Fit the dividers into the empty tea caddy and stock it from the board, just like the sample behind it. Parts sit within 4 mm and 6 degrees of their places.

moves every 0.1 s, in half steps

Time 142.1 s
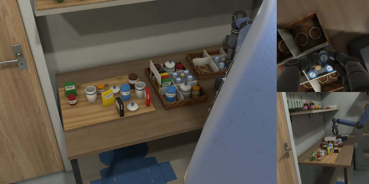C539 R633736613500600500473499404020t500478676i515521678m485521678e607690489

R500506497
R500506497
R500506497
R500506497
R500506497
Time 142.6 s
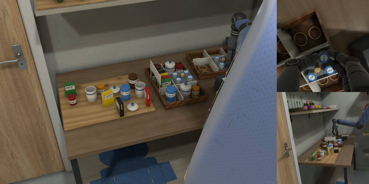C539 R633738613500600499473499404020t500478676i515521678m485521678e608690489

R500504497
R500502497
hold
R500496497i500492497m500493497
hold
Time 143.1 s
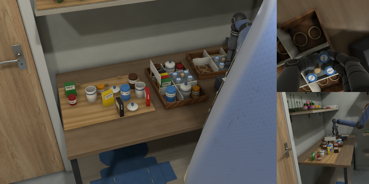C539 R633739613500600500473500404020t500479676i515521678m485520678e608690488

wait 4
Rt500507498i500493498m500494498
Rt500503499i500498499m500498499
Rt500499500i500501500m500501500
Rt500498500i500502500m500502500
Rt500497500i500503500m500503500
Rt500496500i500504500m500504500
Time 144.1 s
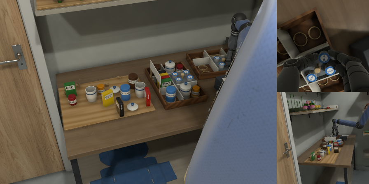C539 R633739613500600500473500404025t500476676i515524678m485524678e608690488

Rt500492500i500506500m500507500
Rt500491500i500505500
Rt500492500
Rt500495500
Rt500498500
